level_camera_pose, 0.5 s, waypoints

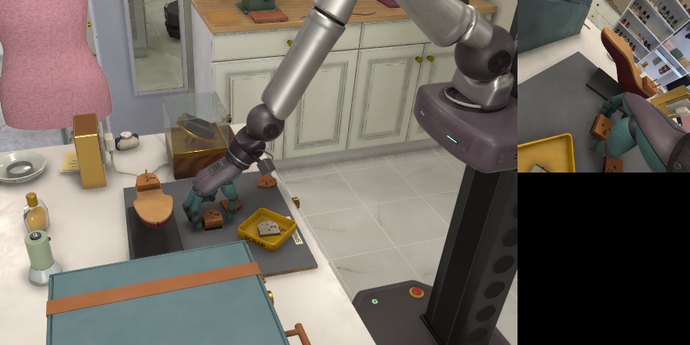R -81 703 901, 0 100 0, -96 0 -28, 53, tips 15 13 125, 24 81 126, 6 81 125, -10 40 66, -21 39 59. Camera 734, 1 54 84, 100 -2 0
R480676475500600500404500472053t500500500i500500500m500500500r500500500l500500500

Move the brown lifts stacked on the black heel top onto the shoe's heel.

R480676475500600500404500472037t500508500i500490500m500491500
